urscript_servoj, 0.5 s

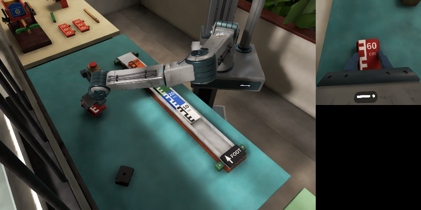R joints 15 75 -74 80 51 53 44, 376 -568 52, -29 -41 -86, -82 58 0, 55. Torso joints 526. Base. Camera 998 -218 785, -65 -6 -75, -9 100 -1
servoj([0.2620, 1.3147, -1.2835, 1.3887, 0.8863, 0.9287, 0.7681])
rq_move(128)
set_torso([0.526])
set_base([0.000, 0.000, 0.0000])

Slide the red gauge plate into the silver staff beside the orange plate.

servoj([0.2466, 1.1653, -1.3185, 1.7081, 0.8988, 0.8077, 0.5563])
rq_move(151)
set_base([0.000, 0.000, -0.0001])
